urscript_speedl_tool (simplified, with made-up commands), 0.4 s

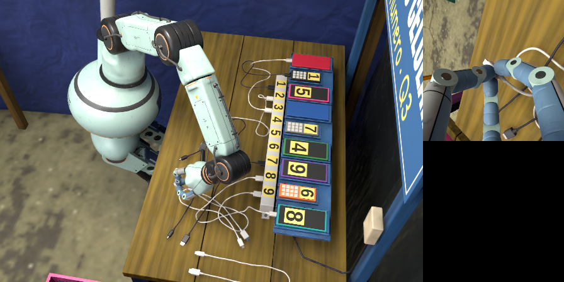R -106 1147 743, -58 76 29, 69 65 -33, 4, tips 0 -7 143, 12 3 145, -12 3 145. Base. Camera 1232, -1 78 62, 100 1 0

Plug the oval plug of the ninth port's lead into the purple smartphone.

speedl(in_tool([0.074, 0.043, -0.049, 0.02, 0.69, 0.78]), a=5)
rq_move(255)
set_thumb([0.000, 0.000, 0.000])
set_index([0.000, 0.000, 0.000])
set_middle([0.000, 0.000, 0.000])
set_base([0.000, 0.000, 0.000])
